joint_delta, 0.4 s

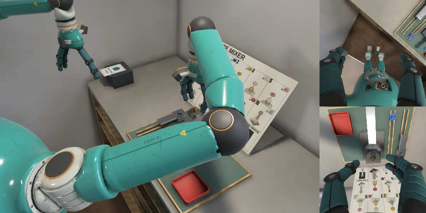R joints 126 89 -75 93 108 -105 -21, 507 -354 224, 0 0 -100, 56 83 0, 60, tips 0 -40 146, 12 38 147, -12 38 147. L joints 150 55 -84 96 -55 96 -15, 436 49 281, 0 0 -100, 0 -100 0, 126, tips 0 75 145, 12 -74 147, -12 -74 147. Torso joints 369. Base. Camera -107 -548 714, 69 37 -62, 45 -89 -3

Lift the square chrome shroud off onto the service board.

R489513458532495556497501t500500500i500500500m500500500 L502500501499501501500500 T499 B500500500
